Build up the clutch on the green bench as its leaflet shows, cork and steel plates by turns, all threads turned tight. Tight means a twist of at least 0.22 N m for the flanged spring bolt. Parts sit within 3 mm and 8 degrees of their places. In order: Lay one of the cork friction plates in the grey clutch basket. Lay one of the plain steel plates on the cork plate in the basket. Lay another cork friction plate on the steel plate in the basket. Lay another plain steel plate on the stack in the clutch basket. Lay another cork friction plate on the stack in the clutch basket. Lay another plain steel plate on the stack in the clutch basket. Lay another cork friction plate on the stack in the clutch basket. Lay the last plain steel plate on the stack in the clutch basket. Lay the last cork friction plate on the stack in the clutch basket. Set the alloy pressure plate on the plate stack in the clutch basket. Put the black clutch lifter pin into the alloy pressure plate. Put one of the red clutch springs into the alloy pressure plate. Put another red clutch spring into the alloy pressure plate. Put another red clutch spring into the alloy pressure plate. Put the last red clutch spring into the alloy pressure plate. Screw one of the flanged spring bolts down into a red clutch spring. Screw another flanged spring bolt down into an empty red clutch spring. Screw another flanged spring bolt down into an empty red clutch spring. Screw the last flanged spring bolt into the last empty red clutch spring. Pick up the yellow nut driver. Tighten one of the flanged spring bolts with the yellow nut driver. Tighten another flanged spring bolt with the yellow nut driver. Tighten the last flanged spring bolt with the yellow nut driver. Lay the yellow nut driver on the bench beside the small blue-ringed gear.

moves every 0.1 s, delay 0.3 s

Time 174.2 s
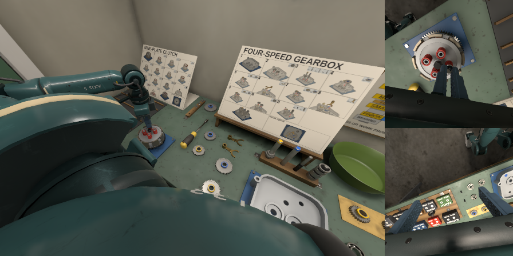C546 R611537178501600500428500569110e584499246 L454599347500600500474499596009e393540304 E544546

L500500500500554500500
L500500500499556500500e499498500
L500500500499557500500
L500500500500557500500e501502500
L500500501500557500500
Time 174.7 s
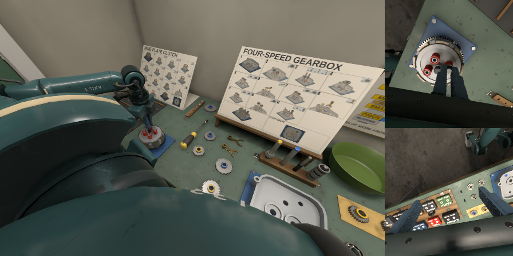C546 R611537178501600500428500569110e584499246 L454600347500600500544500590009e393540304 E544546

L501500501500557500500
L501500501500557500500e499498500
L501500501500557500500
L501500501500557500500e499500499
L501500501500557499500
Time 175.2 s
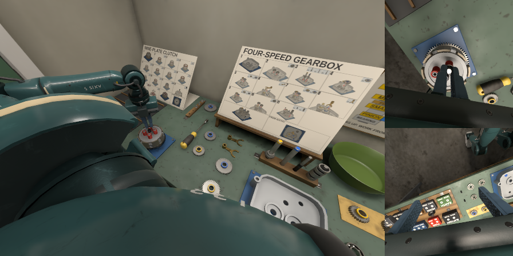C546 R611537178501600500428500569110e584499246 L454600347500600500600500508009e393539304 E544546

L501500501500557499500e500501499
L502500501500557499500
L502500501500557500500
L502500501500557500500e500500500
L502500500500557499500
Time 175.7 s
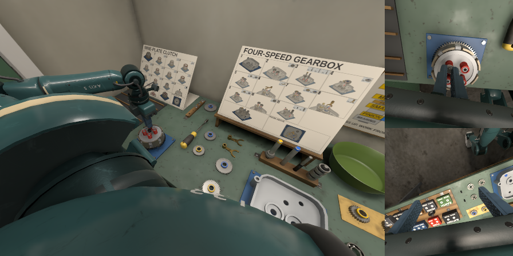C546 R611537178501600500428500569110e584499246 L453600347499600500559500419009e393539304 E544546

L502500500500557499500
L502500500500557499500e501500499
L502500500499557500500
L502500500499557500500
Re501500500 L502500500499557500500e500500500
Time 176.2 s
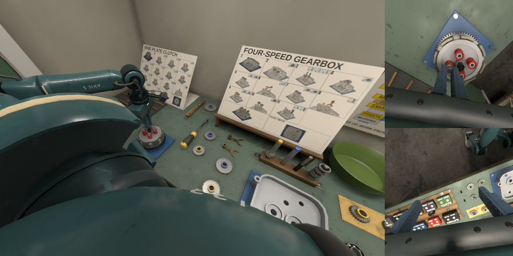C546 R611537178501600500428500569110e584498246 L453599348499600501461500408009e393538304 E544546

L502500499500557499500
L502500499499557499500
L502500499499557500500e499500501
L501500499499557500500
L501500499500557500500
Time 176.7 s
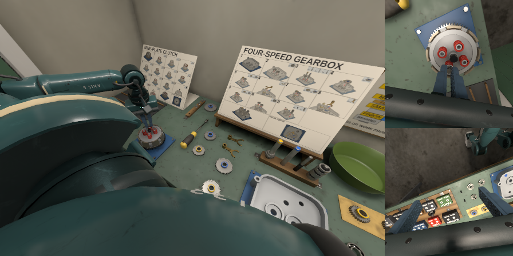C546 R611537178501600500428500569110e584499246 L453600348500600501401500486009e393538304 E544546

L501500499500553500500e500499501
L501500499499534500500
L501500499499513500500
hold
L501500499500500500500
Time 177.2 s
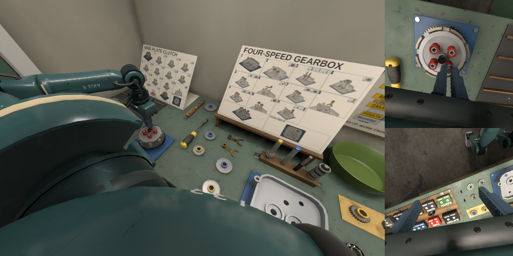C546 R611537178501600500428500569110e584499246 L454600348500600501427499569009e393538304 E544546

L501500499500500500510
L501500499500500500507
hold
hold
L499500500500496500500
L499500500500477500500
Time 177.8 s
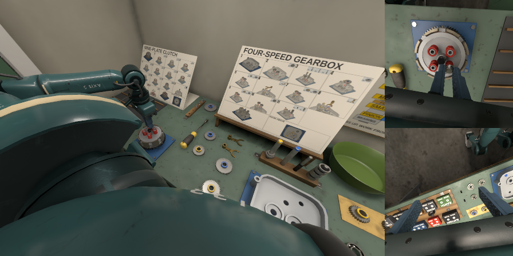C546 R611537178501600500428500569110e584499246 L454600347500600500429499571016e393538304 E544546

L500500500500457500500e499502500
L500500501500447500500
L500500501500445499500
L500500500500444499500e499501499
L500500499500444500500
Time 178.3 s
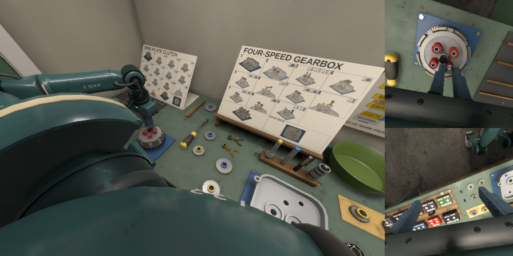C546 R611537178501600500428500569110e584499246 L454599347500600500404499527016e393538304 E544546

L500500500500444500500e500503501
L500500500500444500500
L500500500501444500500
Re501500500 L500500500500445500500e500502500
Re499496500 L500500500500445500500
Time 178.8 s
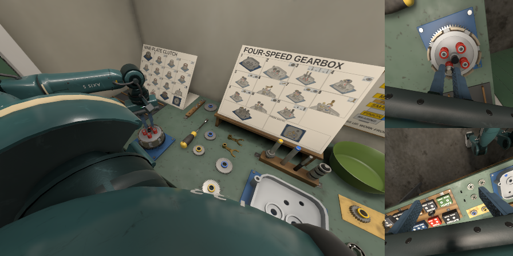C546 R611536178501600500428500569110e584499246 L454599347500600500420500440016e393538304 E544546

L500500500500445500500e501504500
L500500500500444500500
L500500500500444500500
L500500500500444500500e500500500
L500500500501445500500
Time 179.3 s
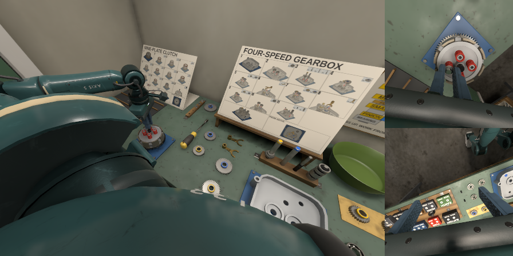C546 R611537178501600500428500569110e584498246 L454600347500600500507500400016e393539304 E544546

L500500500501445500500e500501499
L500500500500444500500
L500500500500444500500e500502500
L500500500500444500500
L500500500500445500500e501504500
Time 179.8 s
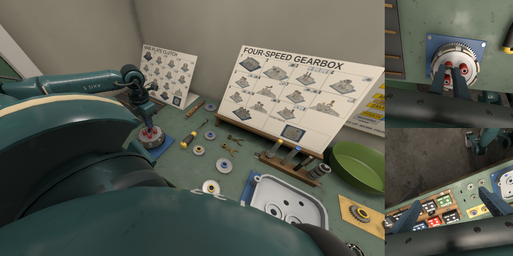C546 R611537178501600500428500569110e583498246 L454600347500600501588500453016e393539304 E544546

L500500500500445500500
L500500500500444500500
L500500500500444500500e500500500
L500500500501444500500
L500500500500448500500e500502500
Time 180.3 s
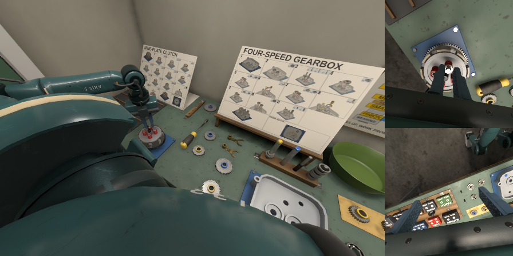C546 R611537178501600500428500569110e584498246 L454600347500600500587500549016e393540304 E544546

L500500500500467500500
L500500500500487500500
L500500500
L500500500500500500484
hold
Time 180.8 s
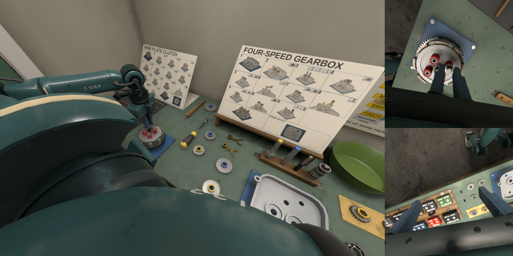C546 R611537178501600500428500569110e583498246 L454599347500600500525500597016e393540304 E544546

hold
hold
L500500500500504500500
L500500500500523500500
L500500500500543500500e500501499
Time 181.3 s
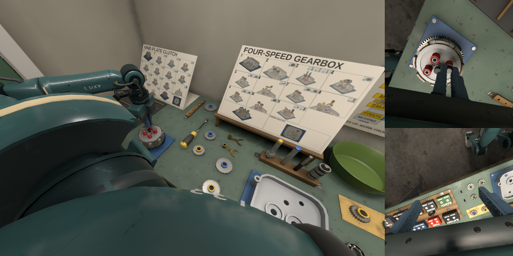C546 R611537178501600500428500569110e583498246 L454599347500600500525500597009e393540304 E544546

L500500501500553500500
L500500501500555500500
L500500501500556500500e500499500
L500500501500556500500
L501500501500556500500e501501501
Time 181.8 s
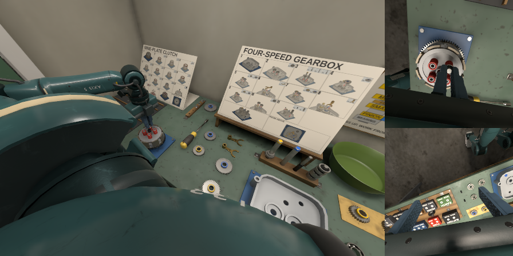C546 R611537178501600500428500569110e584498246 L454600347500600500576500565009e393540304 E544546

L501500501500556500500
L501500501500556500500
L501500501500556500500e500501500
L502500501500555500500
L502500501500555499500
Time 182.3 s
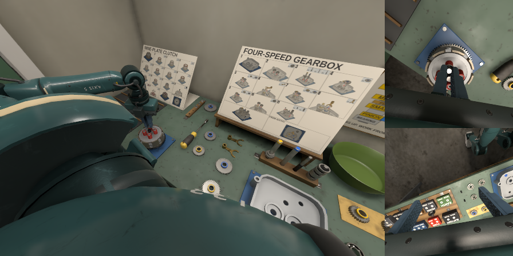C546 R611537178501600500428500569110e584498246 L453600347500600500595500470009e393539304 E544546

L502500501500556499500e500498500
L502500501500556499500
L502500501500556500500e500500500
L502500500500556500500
L502500500500556499500e501500501
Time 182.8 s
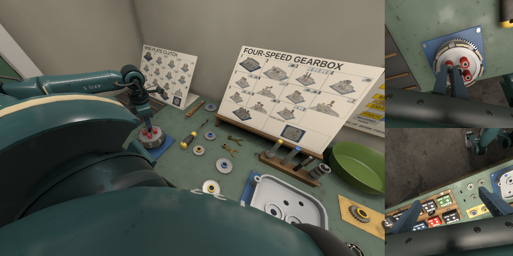C546 R611537178501600500428500569110e584498246 L453600347499600500526500404009e393539304 E544546

L502500500499556499500
L502500500499556500500e500500502
L502500499500556500500
L502500499500556500500
Re501500500 L502500499499556500500e500501500
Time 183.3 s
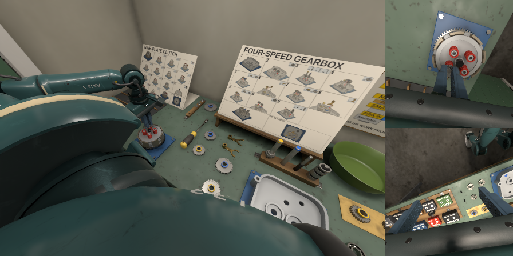C546 R611536178501600500428500569110e583498246 L453599348500600500432500426009e393538304 E544546

L502500499499556500500
L501500499499555500500
L501500499499555500500e499500501
L501500499499552500500
L501500499499534500500
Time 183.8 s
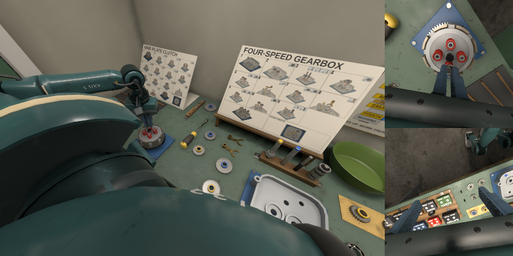C546 R611537178501600500428500569110e584498246 L453600348500600501404499528009e393537304 E544546

hold
L501500499500502500500
hold
L500500499500500500510
L500500499500500500509
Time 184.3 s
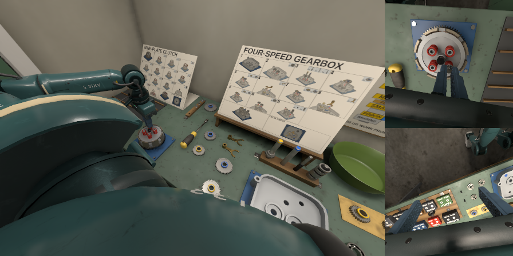C546 R611537178501600500428500569110e584498246 L454600348500600501429499570009e393537304 E544546

hold
hold
L501499502500499500504
L508493508500493500500
L517488517500486500500
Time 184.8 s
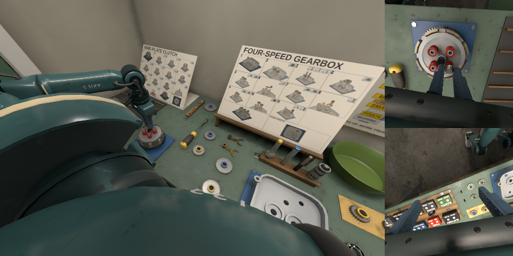C546 R611537178501600500428500569110e584498246 L454600347500600501429499570018e393537304 E544546

L529492528500478500500
L536500536500472500500
L540505539500469500500
L540505539500468499500
L540505539501468499500
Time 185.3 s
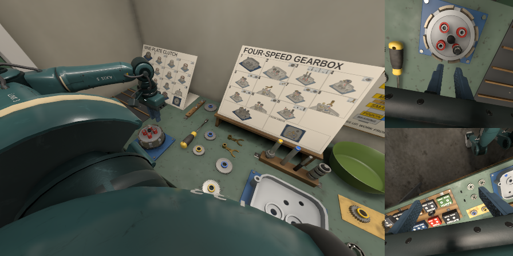C546 R611537178501600500428500569110e584498246 L464597358499600500412499547022e401538318 E544546

L539505540501468500500e542501535
L539505540501469500500e545499532
L539506540501469500500e547499529
L538510541501473500500
L535513542501478500500
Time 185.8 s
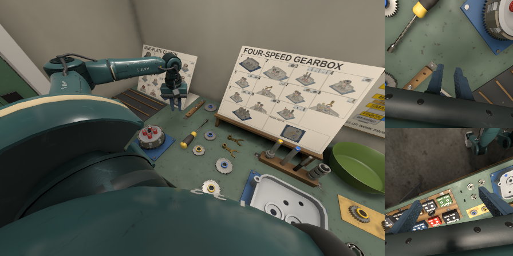C546 R611538178501600500428500569110e584499246 L487600381500600500401500485022e423539338 E544546

L530519542501486500500
L526523542501492500500
L520523536
L513518527
L506511515
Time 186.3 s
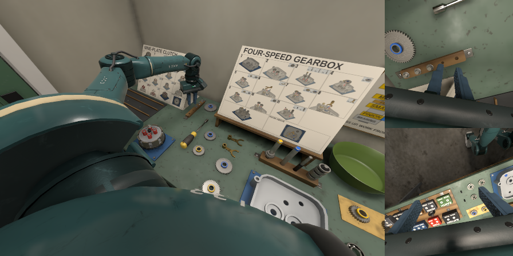C546 R611537178501600500428500569110e584498246 L503607400500600500410499457022e451542348 E544546

L501504506
hold
hold
hold
hold
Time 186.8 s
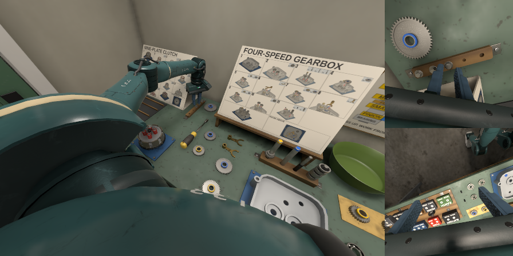C546 R611537178501600500428500569110e584499246 L507612407500600500410500457022e462545348 E544546

hold
L500500501
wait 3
L500506500
L500512500
L500513500
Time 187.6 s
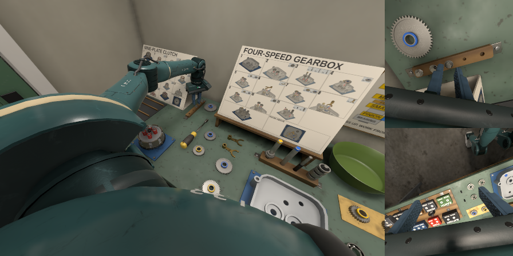C546 R611537178501600500428500569110e584499246 L507612408500600500410500457022e462545348 E544546

L500509500500499500478
L500505500
hold
L500500500
hold
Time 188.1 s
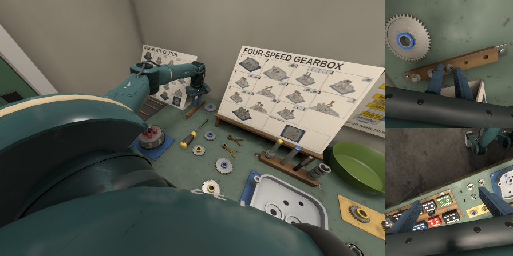C546 R611537178501600500428500569110e584498246 L507617408500600500410500456012e463548348 E544546

hold
L500498500
L500491500
L499484499
L494478490
L489475479
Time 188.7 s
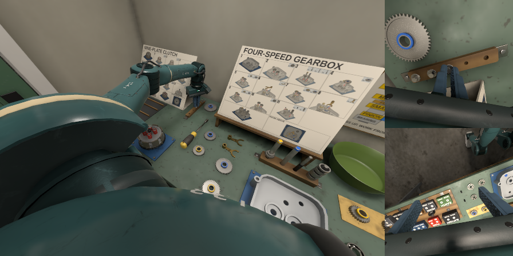C546 R611537178501600500428500569110e584499246 L507617408500600500410500456009e463547348 E544546

L483475469500499500500
L478477461499496500500
L473480457499489500500
L471483456499483499500
L469486456499477500500
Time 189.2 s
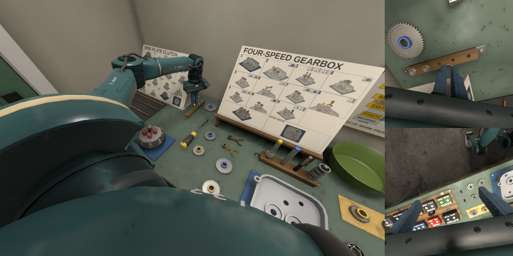C546 R611537178501600500428500569110e584499246 L501605398500600501411500455009e444541346 E544546

L468488457499473500500
L467490457499470500500
L467490457499469500500
L467490457499470500500
L467491457499470500500
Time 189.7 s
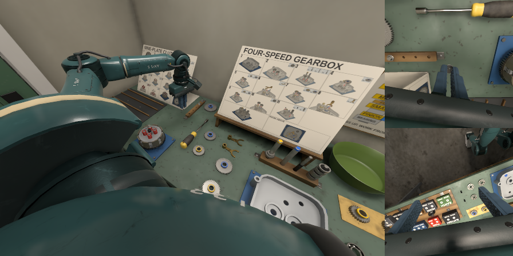C546 R611537178501600500428500569110e584499246 L486597375500600501433501426009e419539335 E544546

Re500500500 L467493457499470500500e465502462
L467495457499471500500
L467497457499472500500
L468500459499473500500
L475506468500479500500e481503460
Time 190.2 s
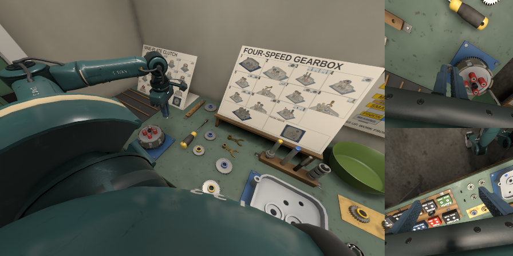C546 R611537178501600500428500569110e584499246 L467592351500600501486501401009e400539316 E544546

L484510479500487500500
L493508491499494500500
L498503497
hold
L500500500
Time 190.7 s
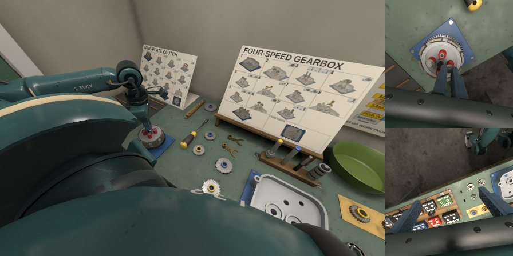C546 R611537178501600500428500569110e584498246 L456594336500600501517501401009e391539299 E544546

L500501500500500501500
L499502500500500503500
L499504501500500504500
L498506501499500504500
L498507500499500504500
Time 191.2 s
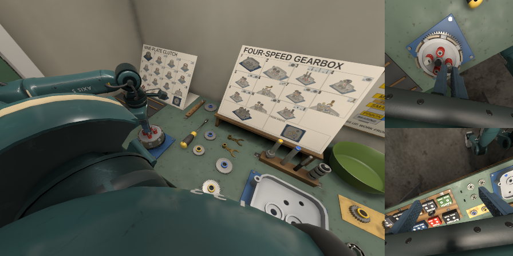C546 R611537178501600500428500569110e584498246 L456595336499600500518500402009e391539300 E544546

L499508500
L500508500
hold
L500502500
hold
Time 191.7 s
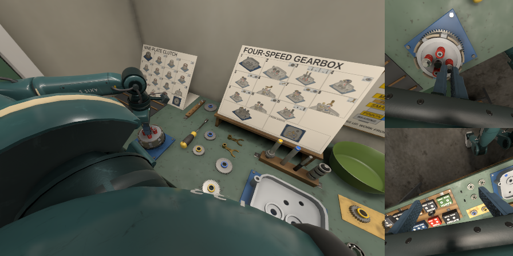C546 R611537178501600500428500569110e584498246 L455599336494600499517500402009e392538303 E544546

hold
L500502500500500500510
L500502500500500500508
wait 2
L500500500500500498500
L500499501501500495500
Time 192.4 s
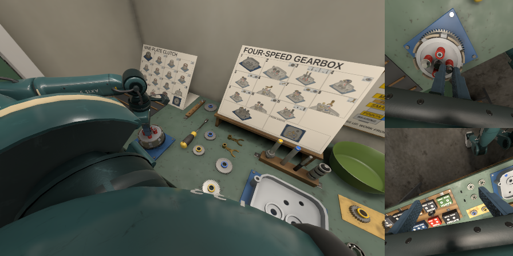C546 R611537178501600500428500569110e584498246 L455599336493600499517500402017e392538303 E544546

L500498501502488494500
L500498500502467496500e498504490
L500499500501452499500
L500500500500447500500
L500501500500446500500e500501500
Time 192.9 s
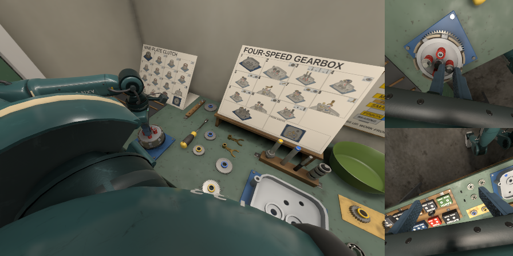C546 R611537178501600500428500569110e584498246 L455599337500600500530500404017e390539299 E544546

L500500500500446500500
L500500500500446500500e500503500
L501500500500446500500
L500500500500445500500e500503500
L500500500500445500500
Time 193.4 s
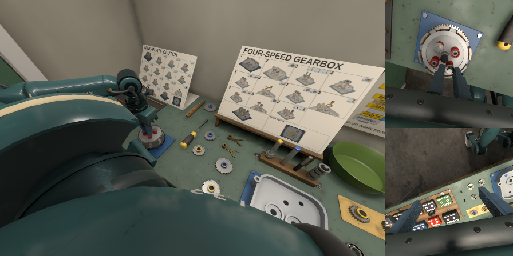C546 R611537178501600500428500569110e584499246 L455599336500600500595500469017e390539299 E544546

L500500500500446500500e499502499
L500500500500446500500
L500500500500446500500e501503500
L500500500500446500500
L500500500501446500500e501503500
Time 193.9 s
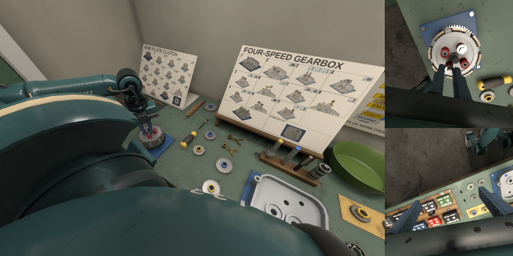C546 R611537178501600500428500569110e584498246 L455598336500600500578500562017e390540299 E544546

L500500500500446500500
L500500500500457500500
L500500500500478500500
hold
hold
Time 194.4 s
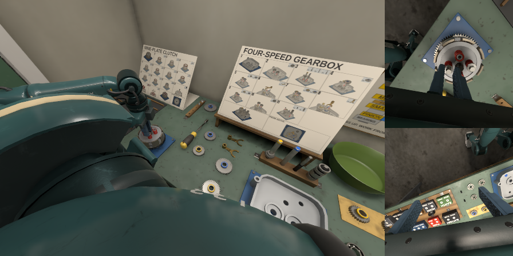C546 R611537178501600500428500569110e584499246 L455599336500600500493500600017e390541299 E544546

hold
hold
L501501500
L501501500500500500483
hold
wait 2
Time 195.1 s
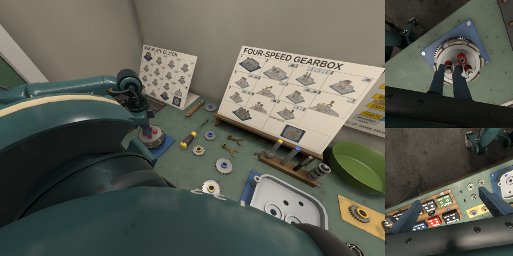C546 R611537178501600500428500569110e584499246 L455599336500600500482500598017e391541299 E544546

L500500500500504500500
L500500500500523500500e500501500
L501500500500543500500
L501500500500554500500e500501500
L500500500500557500500
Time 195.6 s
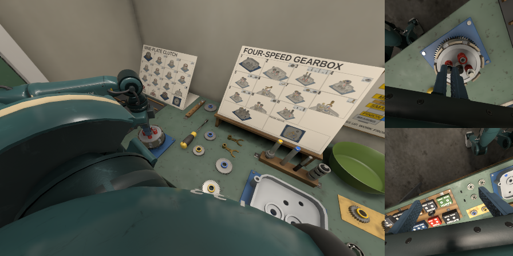C546 R611537178501600500428500569110e584498246 L455599336500600500495500600009e391541299 E544546

L500500500500557500500e501500500
L500500500500557500500
L501500501500557500500e500499501
L501500500500557500500
L501500501500557500500e501501501
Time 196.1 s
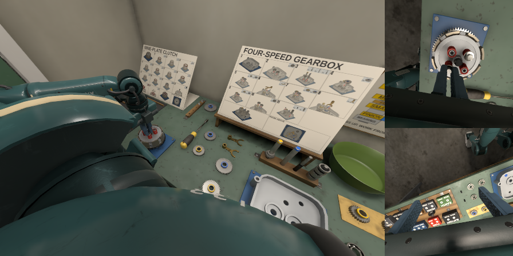C546 R611537178501600500428500569110e584499246 L455599336500600500575500566009e390541299 E544546

L501500500500557500500
L501500500500557500500
L501500500500557500500e500500500
L501500500500557500500
L501500500500557500500
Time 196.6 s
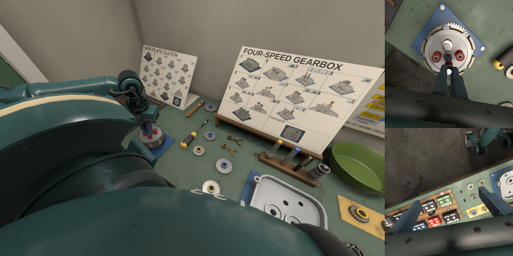C546 R611538178501600500428500569110e584499246 L456600336500600500595500469009e391540299 E544546

L501500500500557500500e500498500
L501500500499557500500
L501500500499556500500e500500501
L501500500500556500500
L501500500500557500500e500499500
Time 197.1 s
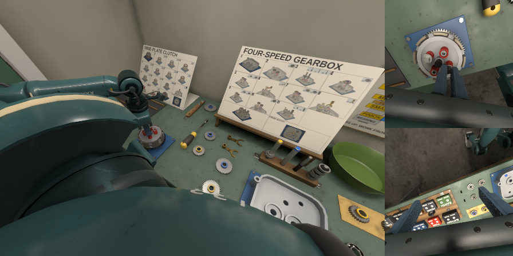C546 R611537178501600500428500569110e584499246 L455599336500600501523501403009e391539299 E544546

L501500500500557500500
L501500500500557500500e500499501
L501500500499557500500
L501500500499557500500e499501501
L501500500500557500500
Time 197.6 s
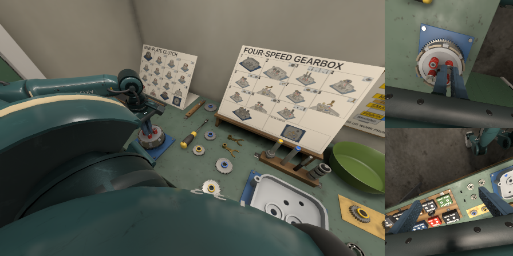C546 R611537178501600500428500569110e584498246 L455599336499600501429500430009e391537299 E544546

L501500500500557499500
L501500500500557500500e499500500
L501500500500557500500
L501500500500553500500
L501500500499534500500
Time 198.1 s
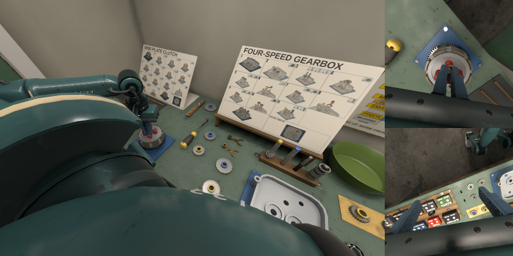C546 R611537178501600500428500569110e584498246 L456599336500600500403500525009e391537299 E544546

hold
L501500500500503500500
hold
hold
L501500500500499499510
